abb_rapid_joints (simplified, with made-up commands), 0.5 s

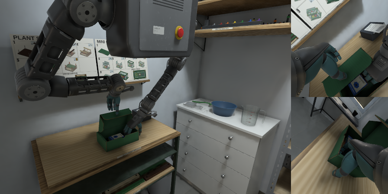R joints 44 40 -119 96 -3 -15 34, 243 -98 912, 12 -4 -99, 7 100 -3, 63, tips 15 8 124, 21 86 126, 4 86 125, -12 86 122. L joints 31 31 -92 119 -9 -80 81, 309 -5 1087, 5 -1 -100, -97 24 -5, 51, tips 16 -9 125, 21 -75 125, 4 -75 125, -13 -76 122. Torso joints 696. Base. Camera -505 443 1446, 73 -62 -29, -64 -77 2
T_ROB_R: MoveAbsJ [44.2,39.6,-119.0,95.8,-2.9,-15.0,34.1], v10, fine, tool0;
T_ROB_R: g_MoveTo 63.1;
T_ROB_R: Set_thumb [15.2,7.8,124.1];
T_ROB_R: Set_index [21.4,86.2,125.6];
T_ROB_R: Set_middle [3.8,85.5,125.2];
T_ROB_R: Set_ring [-12.5,85.5,122.0];
T_ROB_L: MoveAbsJ [31.3,30.9,-92.2,119.4,-9.0,-80.1,81.3], v10, fine, tool0;
T_ROB_L: g_MoveTo 51.3;
T_ROB_L: Set_thumb [15.7,-8.6,124.7];
T_ROB_L: Set_index [20.8,-75.0,125.3];
T_ROB_L: Set_middle [3.7,-74.9,125.1];
T_ROB_L: Set_ring [-12.5,-76.0,121.7];
Set_torso [696.0];
Set_base [0.0,0.0,0.0];

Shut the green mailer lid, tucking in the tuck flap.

T_ROB_R: MoveAbsJ [45.6,37.4,-121.3,94.4,-0.4,-16.3,34.1], v20, fine, tool0;
T_ROB_R: g_MoveTo 67.0;
T_ROB_R: Set_thumb [15.4,8.6,124.3];
T_ROB_R: Set_index [23.7,93.8,125.8];
T_ROB_R: Set_middle [3.8,85.7,124.9];
T_ROB_R: Set_ring [-12.4,84.8,121.9];
T_ROB_L: MoveAbsJ [31.2,31.2,-92.5,119.3,-9.6,-79.9,81.6], v10, fine, tool0;
T_ROB_L: g_MoveTo 46.7;
T_ROB_L: Set_thumb [15.6,-14.1,124.9];
T_ROB_L: Set_index [20.8,-74.5,125.3];
T_ROB_L: Set_middle [3.8,-74.6,124.9];
Set_torso [695.2];
Set_base [0.0,-0.2,0.0];
